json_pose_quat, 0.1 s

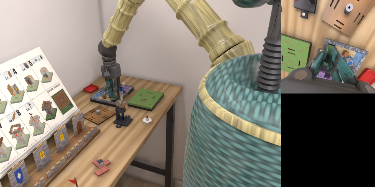R 737 -509 882, -9 0 -100, 100 1 -9, 13. Base. Camera 43 556 1574, 40 -78 -49, -90 -44 -3
{"arm": {"position": [0.737, -0.509, 0.882], "rotation": [0.030, -0.702, -0.710, 0.031], "gripper": 0.013}, "base": [0.000, 0.000, 0.000]}

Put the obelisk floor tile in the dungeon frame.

{"arm": {"position": [0.737, -0.508, 0.879], "rotation": [0.027, -0.699, -0.714, 0.029], "gripper": 0.009}}
